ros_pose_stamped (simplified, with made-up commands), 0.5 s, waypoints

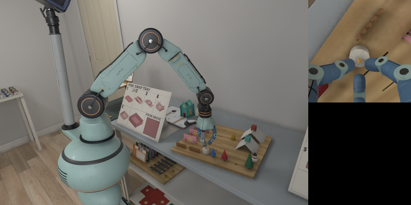R 376 -326 75, 0 0 -100, 94 34 0, 17, tips 0 -16 146, 15 8 147, -14 8 146. Base. Camera -400 -899 701, 59 72 -38, 74 -66 -10
pose: {position: {x: 0.3757, y: -0.3258, z: 0.0754}, orientation: {x: 0.574, y: 0.819, z: -0.001, w: 0.001}}
gripper: {position: 0.0169}
thumb: {thumb_x: 0.0000, thumb_y: -0.0163, thumb_z: 0.1463}
index: {index_x: 0.0149, index_y: 0.0083, index_z: 0.1467}
middle: {middle_x: -0.0141, middle_y: 0.0078, middle_z: 0.1464}
base: {forward: 0.0000, left: 0.0000, turn_left: 0.000}

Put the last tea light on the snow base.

pose: {position: {x: 0.3756, y: -0.3259, z: 0.0528}, orientation: {x: 0.574, y: 0.819, z: -0.001, w: 0.001}}
gripper: {position: 0.0164}
thumb: {thumb_x: 0.0000, thumb_y: -0.0158, thumb_z: 0.1470}
index: {index_x: 0.0150, index_y: 0.0090, index_z: 0.1466}
middle: {middle_x: -0.0142, middle_y: 0.0079, middle_z: 0.1464}
base: {forward: 0.0000, left: 0.0001, turn_left: 0.000}
